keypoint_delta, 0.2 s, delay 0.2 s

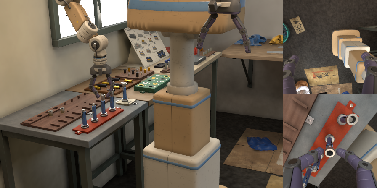R -193 539 1706, 0 100 2, 100 -1 4, 25, tips 0 -21 146, 0 21 147. L 231 226 1148, 0 100 0, -84 0 54, 126, tips 0 75 146, 0 -74 147. Base. Camera 641, -1 30 95, 100 3 0

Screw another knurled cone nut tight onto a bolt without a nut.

R499499500516501463487500537t500500500i500499500 L500500500500500500500500500 B500500500
